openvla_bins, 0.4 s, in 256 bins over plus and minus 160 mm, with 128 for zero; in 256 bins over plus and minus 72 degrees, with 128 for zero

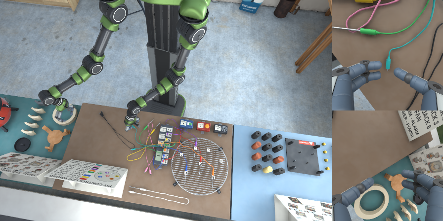R -692 51 1485, 2 76 64, -50 57 -66, 55, tips 0 -36 134, 12 36 135, -12 36 135. L -246 113 1586, 4 36 93, -62 74 -26, 23, tips 0 21 129, 12 -19 130, -12 -19 130. Base. Camera 2389, 0 -41 -91

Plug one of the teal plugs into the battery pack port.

128 128 128 128 128 128 112 128 128 128 128 128 128 128 128 128 127 134 144 129 128 128 47 128 128 128 128 128 128 128 128 128 128 128 128
